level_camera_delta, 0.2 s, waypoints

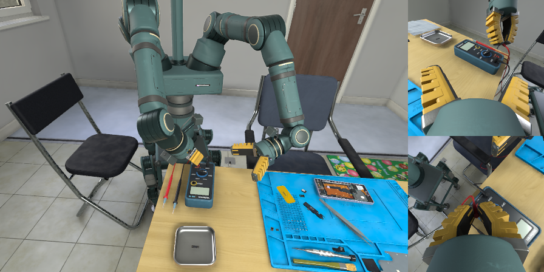R -16 445 548, 44 79 43, 70 -1 -71, 8. L 131 459 534, -88 31 -36, -38 0 92, 87. Camera 1272, 2 56 83, 100 -4 0

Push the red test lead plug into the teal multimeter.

R518510512500500501499 L501500499499501500499
